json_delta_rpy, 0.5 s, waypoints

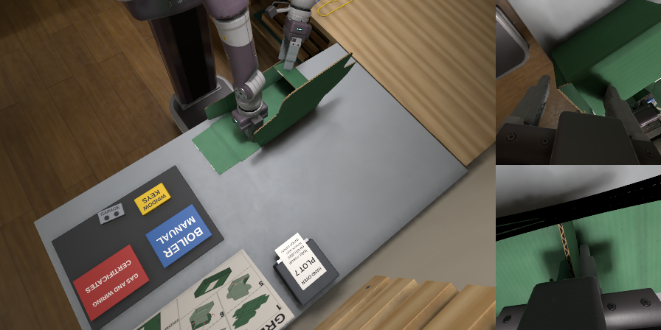R 475 -88 836, 9 0 -100, -1 -100 0, 7. L 360 131 910, 30 -41 -86, 75 -45 48, 76. Base. Camera 777 -340 1607, -26 22 -94, 58 81 3

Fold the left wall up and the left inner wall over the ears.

{"right": {"position": {"x": -0.2, "y": 0.8, "z": -7.9}, "rotation": {"roll": 0.6, "pitch": 0.1, "yaw": -0.3}, "grip": 0.06}, "left": {"position": {"x": 20.5, "y": -0.7, "z": -10.6}, "rotation": {"roll": 6.1, "pitch": 10.3, "yaw": -7.6}, "grip": 0.73}, "base": {"forward": 0.1, "left": -0.1, "turn_left": 0.0}}
